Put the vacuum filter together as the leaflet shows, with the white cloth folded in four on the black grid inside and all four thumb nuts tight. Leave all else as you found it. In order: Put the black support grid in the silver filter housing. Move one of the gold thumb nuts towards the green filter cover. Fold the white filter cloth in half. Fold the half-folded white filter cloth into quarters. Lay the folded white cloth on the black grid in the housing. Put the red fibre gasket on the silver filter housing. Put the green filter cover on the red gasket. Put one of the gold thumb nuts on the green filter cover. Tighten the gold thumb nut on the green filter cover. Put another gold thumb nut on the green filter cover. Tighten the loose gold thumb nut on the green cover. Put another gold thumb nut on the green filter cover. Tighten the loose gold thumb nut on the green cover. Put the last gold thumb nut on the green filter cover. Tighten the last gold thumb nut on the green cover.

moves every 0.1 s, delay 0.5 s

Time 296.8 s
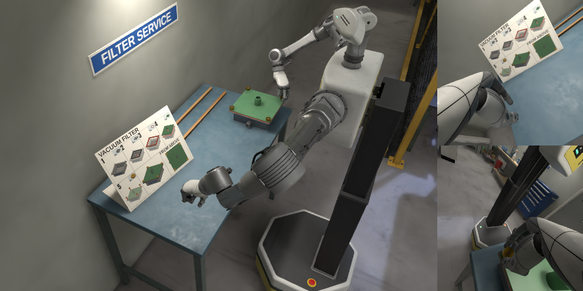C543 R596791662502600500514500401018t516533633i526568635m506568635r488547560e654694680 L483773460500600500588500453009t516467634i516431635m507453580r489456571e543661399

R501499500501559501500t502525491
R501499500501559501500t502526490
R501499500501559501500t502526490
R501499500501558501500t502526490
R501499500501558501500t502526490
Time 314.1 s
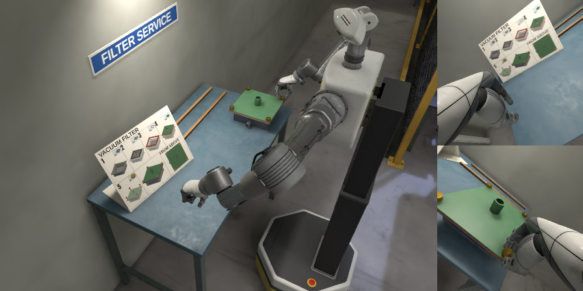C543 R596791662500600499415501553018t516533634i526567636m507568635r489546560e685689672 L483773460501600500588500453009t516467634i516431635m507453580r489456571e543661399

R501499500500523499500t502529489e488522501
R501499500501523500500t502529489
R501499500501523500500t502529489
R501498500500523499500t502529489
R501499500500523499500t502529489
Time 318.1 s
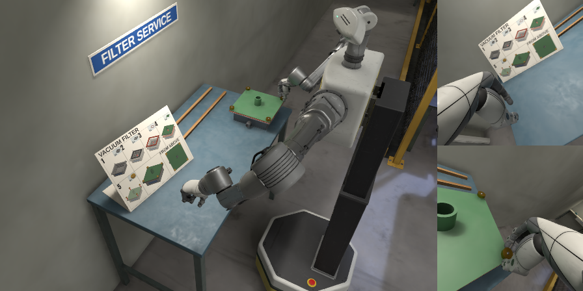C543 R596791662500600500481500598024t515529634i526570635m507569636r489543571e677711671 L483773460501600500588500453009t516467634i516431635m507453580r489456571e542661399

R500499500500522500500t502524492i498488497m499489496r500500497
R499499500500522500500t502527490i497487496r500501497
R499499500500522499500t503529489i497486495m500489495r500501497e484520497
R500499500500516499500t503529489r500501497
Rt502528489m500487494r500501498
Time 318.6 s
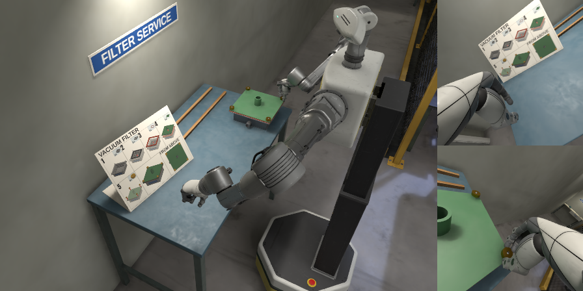C543 R596791662500600500493500600019t516533634i526569635m506567634r489543566e676713671 L483773460500600500588500453009t516467634i516431635m507453580r489456571e542661399

Rt502528489
Rt502528489i498488496r500502499
Rt502525491i498489496m500488495
Rt501512497i499495499m500494498r499500500
Rt500499500i499500500m499500500r500499501
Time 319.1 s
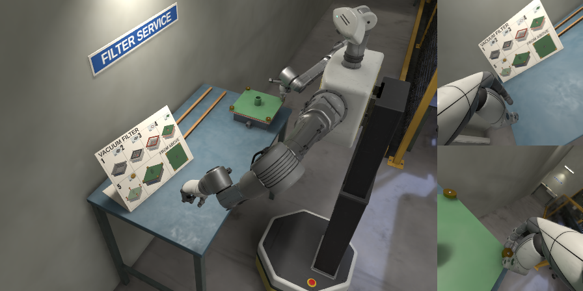C543 R596791662500600499526501597018t516533634i526568635m506568635r489545561e669723669 L483773460501600500588500453009t516467634i516431635m507453580r489456571e542661399

Ri499501500m500501500
hold
Rt500500499i500501500m500501500
Rt500499500i500501500m500502500
Rt500497500i500504500m500504500
Rm500503500
R501500500r500499501
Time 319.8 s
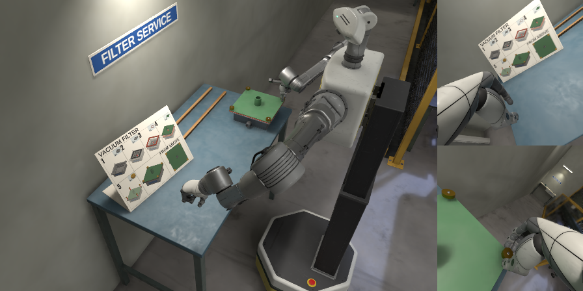C543 R596791662500600500526500597023t515531634i526570635m507570635r489546561e669723669 L483773460501600500588500453009t516467634i516431635m507453580r489456571e542661399

Ri500501500r500498505
R501497500t500498500i500501500m500501500r500499506
R501494500t500499500r500499506
R501488500t499496500i500504500m500504500r500500505
R501483501t500499500i500501500m500501500
R495478512500494500500t499497500i500503500m500504500r500500502
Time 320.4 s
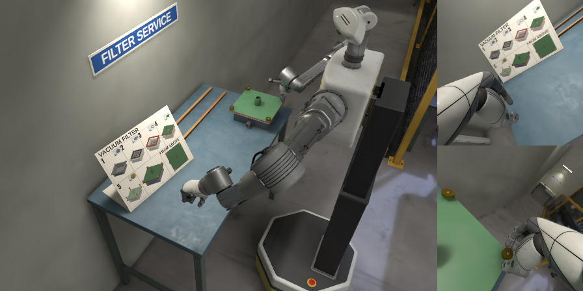C543 R596791662500600500526500597029t515528634i526574635m506573635r489545562e669723669 L483773460501600500588500453009t516467634i516431635m507453580r489456571e542661399

R489475526500485500500
R483471538500478500500
R481467543500474500500e510443512
R480463545500473501500
R480461544500473501500
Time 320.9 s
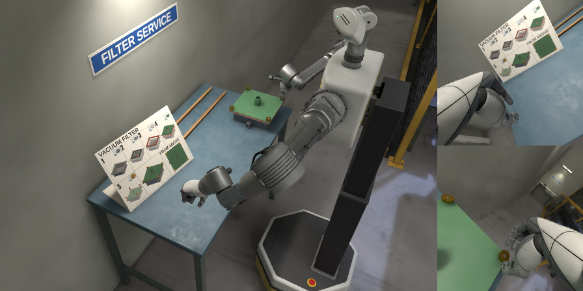C543 R596786662500600500525500597035t514525634i526576635m506576635r489544571e669721670 L483773460501600500588500453009t516467634i516431635m507453580r489456571e542661399

R481463543500475501500
R481467542500477502500
R482472541500479502500
R483476540501480501500
R486481532501484501500
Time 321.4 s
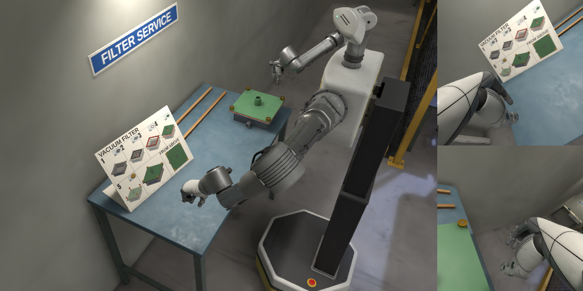C543 R585768684501600499480501598039t514523634i526578635m506579635r489543571e674693676 L483773460500600500588500453009t516467634i516431635m507453580r489456571e542661399

R490486523500489501500
R495492512500494501500
R499496505
hold
R501499500
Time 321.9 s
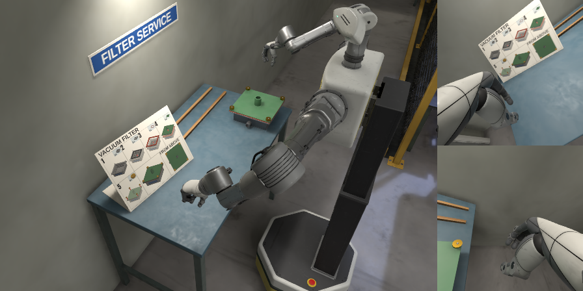C543 R575755704501600500447501585039t514523634i526578635m506579635r489543571e675680676 L483773460501600500588500453009t516467634i516431635m507453580r489456571e542661399

hold
hold
hold
R500500499
hold
hold
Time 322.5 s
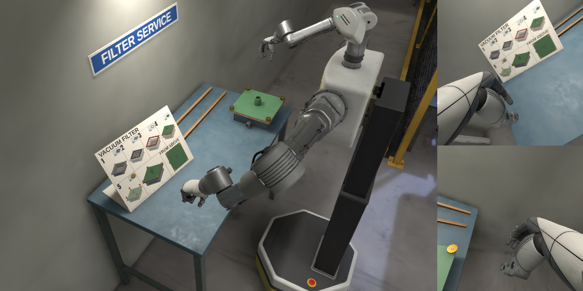C543 R574753707500600500442500582039t514523634i526578635m506579635r489543571e675679676 L483773460501600500588500453009t516467634i516431635m507453580r489456571e542661399

hold
hold
hold
hold
hold
hold
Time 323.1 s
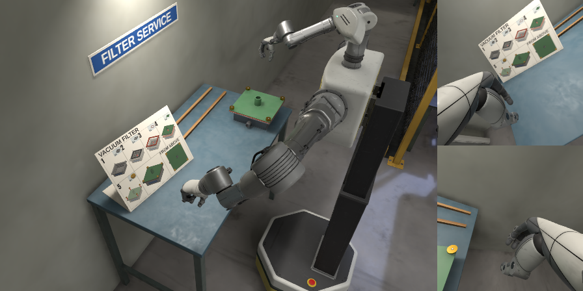C543 R573753707500600500442500582039t514523634i526578635m506579635r489543571e675680676 L483773460501600500588500453009t516467634i516431635m507453580r489456571e542661399

hold
hold
hold
hold
hold
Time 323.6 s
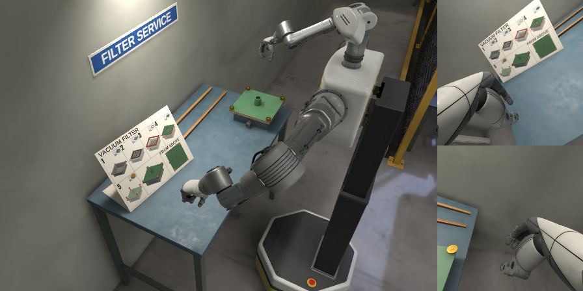C543 R573753707500600500442500582039t514523634i526578635m506579635r489543571e675680676 L483773460501600500588500453009t516467634i516431635m507453580r489456571e542661399

done
